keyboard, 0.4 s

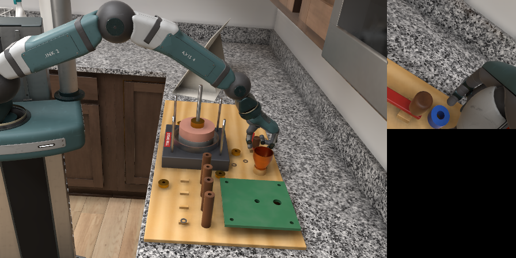R 250 582 961, -6 99 14, 99 7 -8, 25, tips 15 19 124, 15 74 125, 7 44 74. Base. Camera 1556, 4 49 87, 100 -8 0

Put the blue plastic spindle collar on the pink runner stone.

> d11 f26 s1
